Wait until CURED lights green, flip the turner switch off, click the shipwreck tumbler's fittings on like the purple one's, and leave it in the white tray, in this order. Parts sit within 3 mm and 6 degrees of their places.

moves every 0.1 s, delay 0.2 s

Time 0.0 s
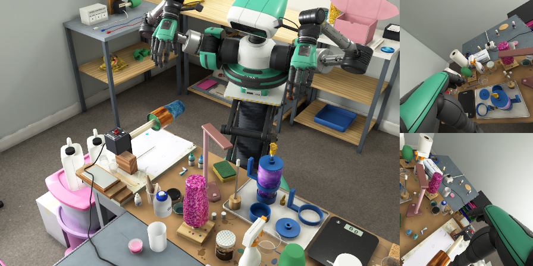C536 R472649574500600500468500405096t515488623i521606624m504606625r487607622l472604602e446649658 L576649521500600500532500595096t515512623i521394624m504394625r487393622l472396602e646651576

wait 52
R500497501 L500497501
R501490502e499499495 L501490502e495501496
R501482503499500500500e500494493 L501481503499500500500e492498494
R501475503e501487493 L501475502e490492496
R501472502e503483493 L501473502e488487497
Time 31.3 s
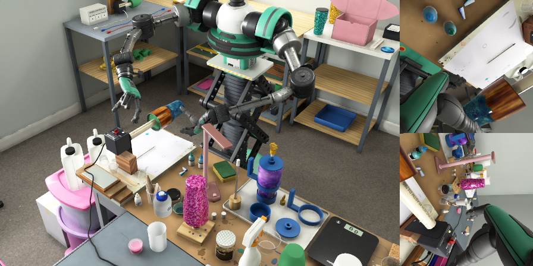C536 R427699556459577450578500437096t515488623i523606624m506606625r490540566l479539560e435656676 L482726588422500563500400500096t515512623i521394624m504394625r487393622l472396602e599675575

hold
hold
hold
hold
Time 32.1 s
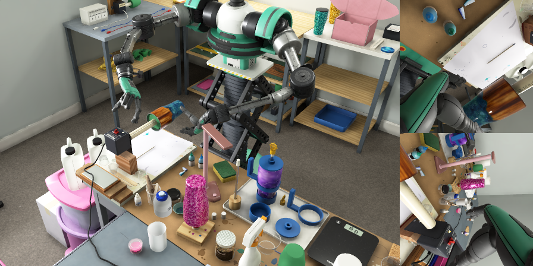C536 R427699556459577450578500437096t515488623i523606624m506606625r490540566l479539560e435656676 L482726588422500563500400500096t515512623i521394624m504394625r487393622l472396602e599675575

hold
hold
hold
hold
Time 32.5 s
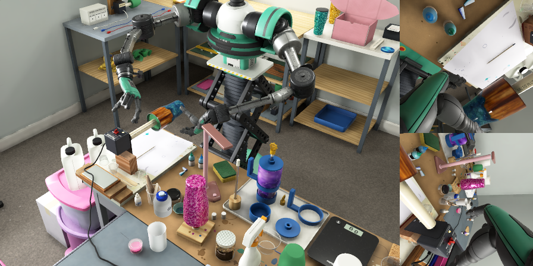C536 R427699556459577450578500437096t515488623i523606624m506606625r490540566l479539560e435656676 L482726588422500563500400500096t515512623i521394624m504394625r487393622l472396602e599675575

hold
hold
hold
hold
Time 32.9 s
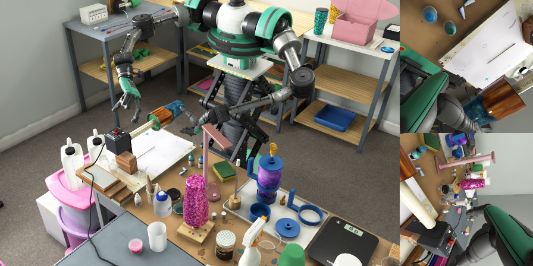C536 R427699556459577450578500437096t515488623i523606624m506606625r490540566l479539560e435656676 L482726588422500563500400500096t515512623i521394624m504394625r487393622l472396602e599675575

hold
hold
hold
hold
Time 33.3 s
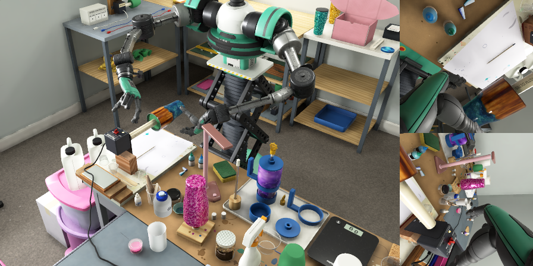C536 R427699556459577450578500437096t515488623i523606624m506606625r490540566l479539560e435656676 L482726588422500563500400500096t515512623i521394624m504394625r487393622l472396602e599675575

hold
hold
hold
hold
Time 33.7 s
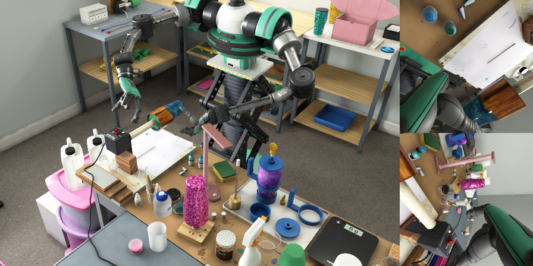C536 R427699556459577450578500437096t515488623i523606624m506606625r490540566l479539560e435656676 L482726588422500563500400500096t515512623i521394624m504394625r487393622l472396602e599675575

hold
hold
hold
hold
